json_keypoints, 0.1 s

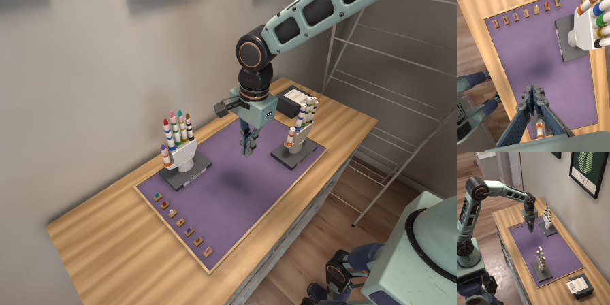R 484 76 189, 1 1 -100, 100 -2 1, 1. Base. Camera 219 416 658, 47 -47 -75, -71 -71 0
{"arm": {"points": [483.3, 75.5, 308.8, 474.0, 76.4, 188.7, 495.0, 75.9, 188.9]}, "base": [0.0, 0.0, 0.000]}

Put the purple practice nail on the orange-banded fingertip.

{"arm": {"points": [475.4, 25.5, 326.8, 465.6, 26.2, 206.8, 485.6, 25.5, 206.9]}, "base": [-0.1, 0.0, 0.000]}
